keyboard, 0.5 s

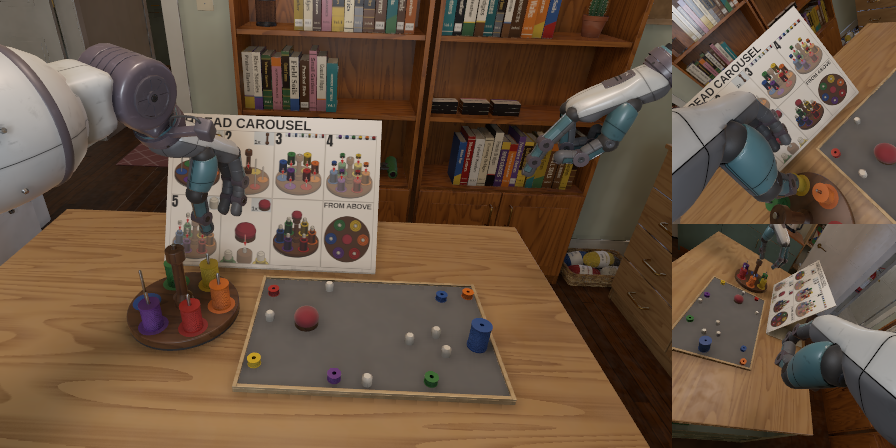R 401 279 664, 0 100 0, -95 0 30, 0, tips 44 96 117, 40 136 150, 8 50 80. L -178 350 623, 0 100 0, -33 0 -94, 45, tips 21 -25 153, 33 -91 155, 9 -91 155. Camera 530, 1 50 86, 100 -3 0

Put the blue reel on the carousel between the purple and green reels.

L> d116 f1 s29 q5
